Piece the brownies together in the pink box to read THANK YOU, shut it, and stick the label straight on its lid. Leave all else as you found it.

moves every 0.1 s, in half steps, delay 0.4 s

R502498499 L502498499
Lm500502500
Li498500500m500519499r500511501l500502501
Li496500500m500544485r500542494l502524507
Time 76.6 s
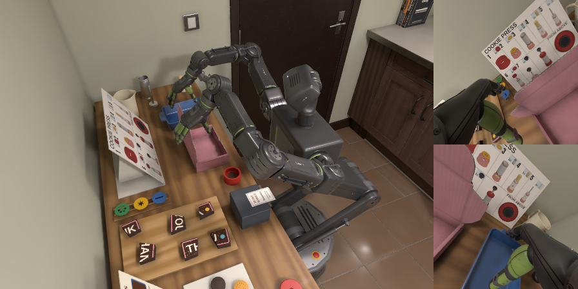C543 R444701542499600500404499471096t515488623i521606624m504606625r487607622l472604602e526669594 L464678456500600499596500529096t515512623i521394624m504394625r487393622l472396602e523658400

Li495500500m502555462r502563467l506554496
Lm502540457r503550448l507561468
Li498500500m502517469l505538455
Ll501511465
Lm500501494l500500486
Lm500500496r500499495l501500495
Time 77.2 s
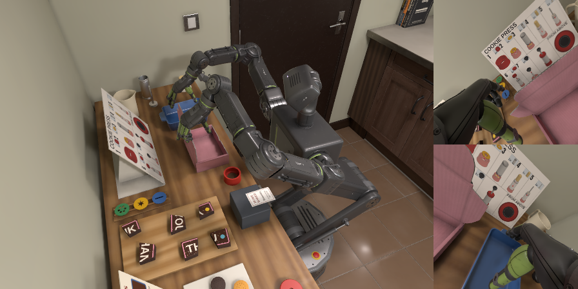C543 R444701542499600500404499471096t515488623i521606624m504606625r487607622l472604602e526669594 L464678456500600499596500529073t515512623i516395624m505453591r489457590l477451597e523658401

Rm500498500 Ll501499497
Ri498500500m500481499r500489501l500498501 Lr500500498l501500498
Ri496500500m500456485r500458494l502476507 Lr500500499l500499499
Ri495500500m502445462r502437467l506446496
Rm502460456r503450448l507439468
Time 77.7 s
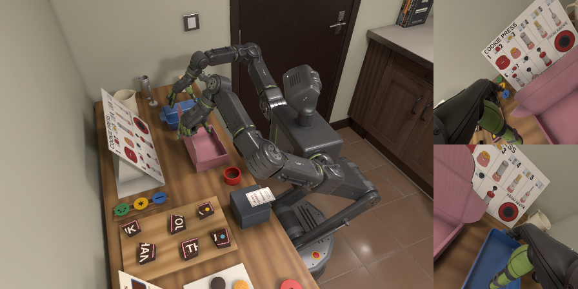C543 R444701542499600500404499471096t515488623i521606624m504606625r487607622l472604602e526669594 L464678456500600499596500529072t515512623i515394624m506456575r490460567l479462561e523658401

Ri498500500l505462455
Rl501489465
Rm500499494l500500486
Rm500500495r500501495l501500495
R502494499l501501497 L503496498
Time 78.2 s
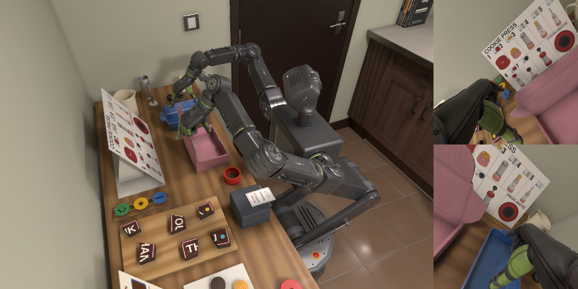C543 R444701542499600500404499471071t515488623i516604624m506544581r490540575l479538577e526669594 L464678456500600499596500529072t515512623i515394624m506456575r490460566l479461560e523658401

R502486499r500500498l501500498e500490500 L503488498e500490500
R503476498r500500499l500501499e500480500 L502478499e498478501
R502468496e501470502 L501468497e498468501
R501460497e500464500 L502460499e499462503
R502452499e500458500 L503452498e500456504
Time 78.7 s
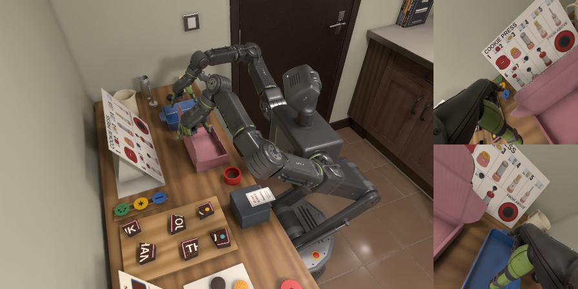C543 R444700542499600500404499471072t515488623i515605624m506544574r490540567l479538560e526668594 L464677456500600499596500529072t515512623i515394624m506456575r490460566l479461560e523657400

R502446499e500456500 L503448498e502454506
R502448499e500458500 L502450499e500456504
R502456499e500460500 L502456499e499458503
R502458499e501460502 L502458499e498460501
R503456498e501460502 L503458498e498458501
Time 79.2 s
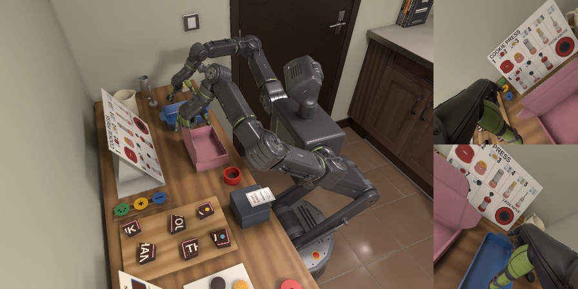C543 R444689542499600500404499471072t515488623i515606624m506543574r490540566l479539560e526657594 L464666456500600499596500529072t515512623i515394624m506456575r490460566l479461560e523646401

R503454498e500460500 L503456498e501458502
R502458499e500462500 L503460498e501460502
R502458499e500462500 L503458498e499460503
R502460499e498464501 L502458499e498460501
R503458498e499462503 L502458499e498460501
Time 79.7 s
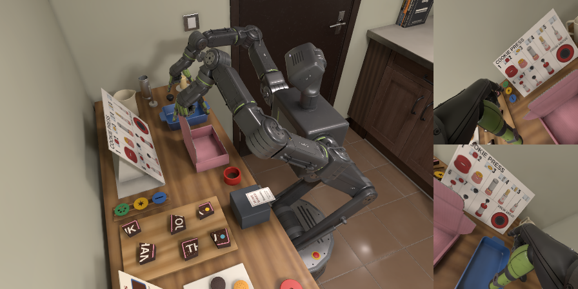C543 R444677542499600500404499471072t515488623i515606624m506543574r490540566l479539560e526646594 L464654456500600499596500529072t515512623i515394624m506456575r490460566l479461560e523634401

R503456498e501460502 L503458498e498458501
R503454498e500460500 L503456498e498458501
R503454498e500458500 L503454498e499458503
R502456499e500460500 L503458498e499458503
R502456499e500462500 L504458500e499458503
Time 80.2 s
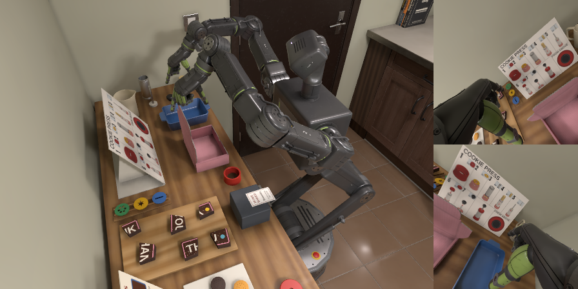C543 R443666542499600500404499471072t515488623i515606624m506543574r490540566l479539560e526634594 L464643456500600499596500529072t515512623i515394624m506456575r490460566l479461560e523623401

R503458498e499462503 L504458500e499460503
R503458498e501462502 L503458498e499460503
R503458498e500462500 L503460498e498462501
R503462498e499464503 L503462498e498462501
R504470500e499468506 L503470498e496464498
